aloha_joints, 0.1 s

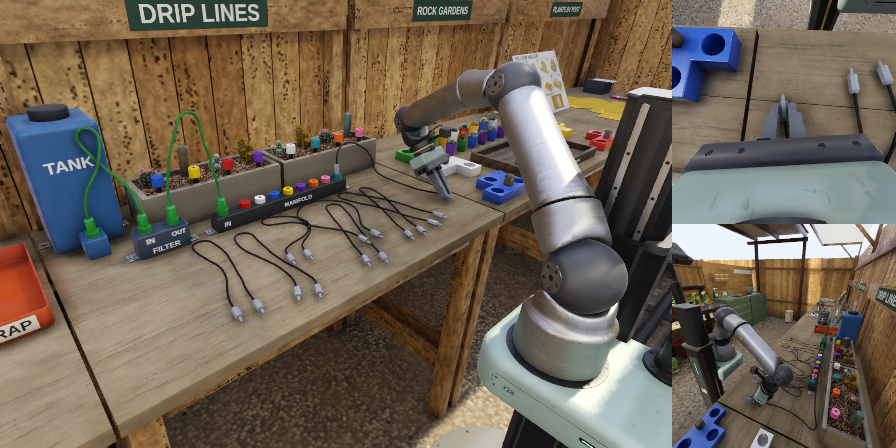R joints 124 48 19 74 -30 97 -20, -230 -446 23, -10 61 -79, 99 16 0, 12. Torso joints 383. Camera 695 148 495, -58 -66 -48, -75 66 2
[2.165, 0.836, 0.327, 1.283, -0.515, 1.689, -0.347, 0.10, 0.383]

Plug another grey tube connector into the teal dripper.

[2.150, 0.780, 0.345, 1.260, -0.470, 1.694, -0.335, 0.00, 0.383]
